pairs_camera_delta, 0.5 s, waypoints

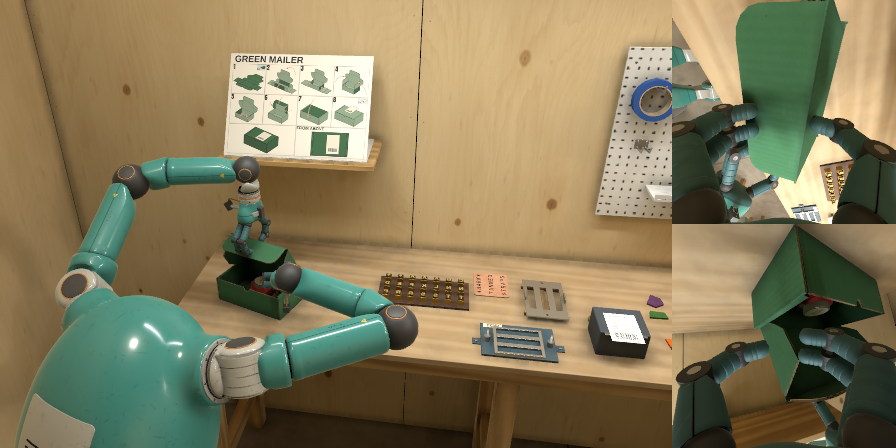R -135 156 1671, -11 12 99, -99 -1 -11, 29, tips 0 -24 130, 12 23 131, -12 22 131. L -229 65 1706, 3 88 47, 49 -42 76, 52, tips 0 35 132, 12 -34 133, -12 -34 133. Base. Camera 1863, -2 -88 -47

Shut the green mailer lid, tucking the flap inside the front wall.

R: position x=+51 y=-7 z=-48 rotation rx=-5.5 ry=+0.5 rz=-16.4 grip=+1 thumb thumb_x=+0 thumb_y=-1 thumb_z=+0 index index_x=+0 index_y=+0 index_z=-1 middle middle_x=+0 middle_y=+1 middle_z=-1 | L: position x=+1 y=+24 z=+14 rotation rx=+2.1 ry=+0.4 rz=-0.8 thumb thumb_x=+0 thumb_y=+0 thumb_z=+0 index index_x=+0 index_y=-1 index_z=+0 middle middle_x=+0 middle_y=+0 middle_z=+0 | base forward=+0 left=+0 turn_left=+0.0
